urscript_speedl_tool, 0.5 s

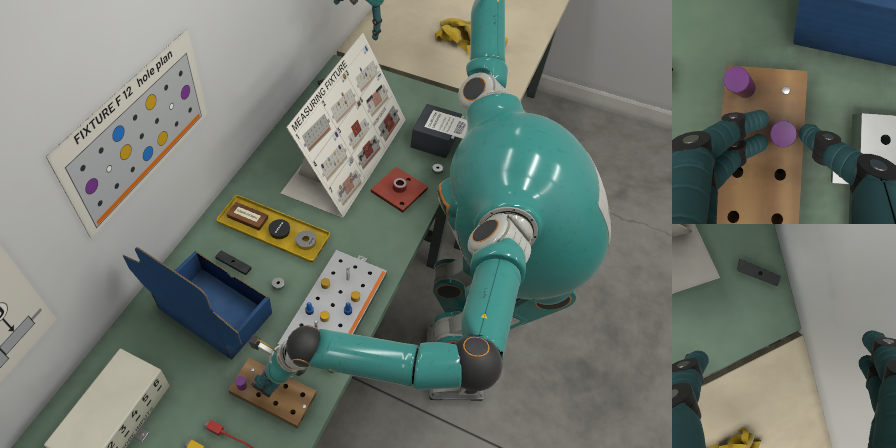R 55 1015 1530, -29 91 28, -68 -41 61, 126, tips 0 -75 146, 12 74 147, -12 74 147. L -152 1224 545, -39 90 18, 44 0 90, 26, tips 0 22 145, 12 -21 147, -12 -21 146. Base. Camera 1272, -1 79 61, 100 1 0

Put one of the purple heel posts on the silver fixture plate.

speedl(in_tool([0.000, 0.000, 0.000, 0.00, 0.00, 0.00]), a=5) # right
rq_move(0) # right
set_thumb([0.000, 0.000, 0.000]) # right
set_index([0.000, 0.000, 0.000]) # right
set_middle([0.000, 0.000, 0.000]) # right
speedl(in_tool([-0.004, 0.001, 0.005, 0.00, 0.00, 0.00]), a=5) # left
rq_move(224) # left
set_thumb([0.000, -0.011, 0.000]) # left
set_index([0.000, 0.010, 0.000]) # left
set_middle([0.000, 0.008, 0.000]) # left
set_base([0.000, 0.000, 0.000])
